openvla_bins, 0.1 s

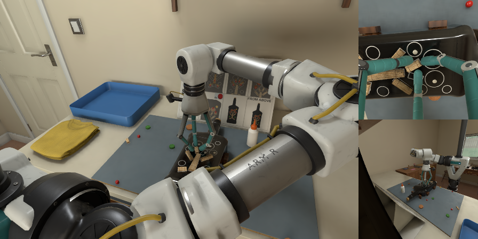R 58 90 726, 7 83 56, 83 -36 43, 17, tips 0 -16 199, 11 6 199, -14 8 200. Camera 576, -7 -83 -55

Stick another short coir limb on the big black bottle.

117 122 131 128 126 127 26 128 128 128 129 129 128 128 128 128
